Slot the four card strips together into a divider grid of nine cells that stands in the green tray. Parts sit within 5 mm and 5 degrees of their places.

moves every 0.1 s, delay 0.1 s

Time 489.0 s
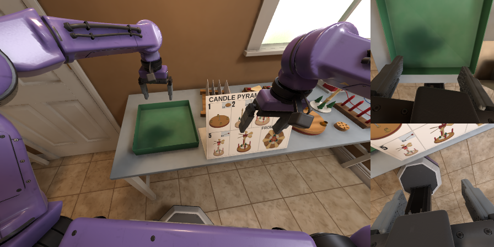C550 R555577308500600500600500496094e619537255 L470585357500600500600500495094e429518285

hold
R500498500 L500498500
R500494500e500494500 L500494500e500494500
R500487500e500487500 L500487500e500487500
R500480500e500479500 L500479500e500479500
R500473499e500475500 L500473499e500475500
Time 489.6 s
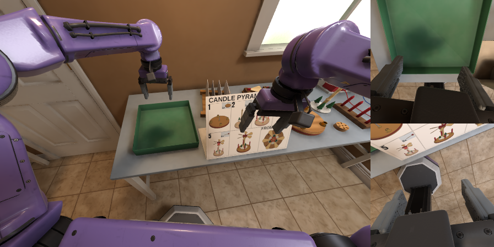C550 R555576308500600500600500496094e619536255 L470585357500600500600500495094e429518285

R500468499e499471499 L500468500e501473499
R500468500e499471499 L500469500e500473499
R500472500e499472500 L500472500e500473499
R500473500e500473500 L500473500e500473500
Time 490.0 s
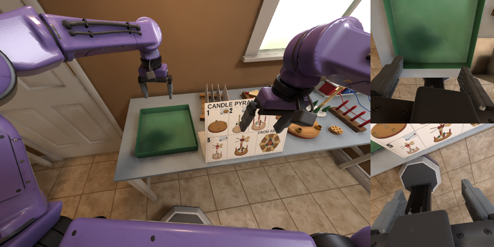C550 R556575308500600500600500496094e619536255 L470584358500600500600500495094e429518285

R500473500e500473500 L500473500e500473500
R500472500e500473500 L500472500e500473500
R500473500e500473500 L500473499e500473500
R499474500e500474500 L500474500e500473500
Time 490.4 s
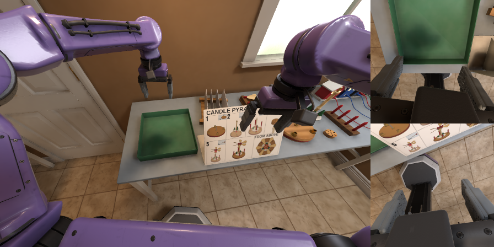C550 R556575308500600500600500496094e619536255 L470584357500600500600500495094e429518285

R499475500e500474500 L500475500e500474500
R500476500e500475500 L500476500e500475500
R500475500e500475500 L500475500e500475500
R500474500e500475500 L500474500e500474500
